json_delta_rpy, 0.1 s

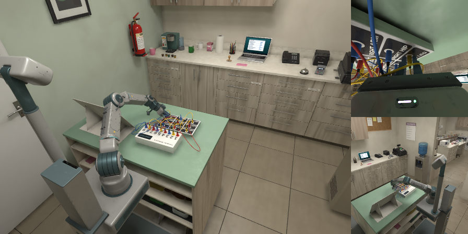R 763 84 45, 43 -51 -75, 76 65 -1, 16. Base. Camera -372 -651 996, 70 42 -58, 47 -88 -6

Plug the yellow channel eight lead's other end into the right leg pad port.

{"arm": {"grip": 0.20}}
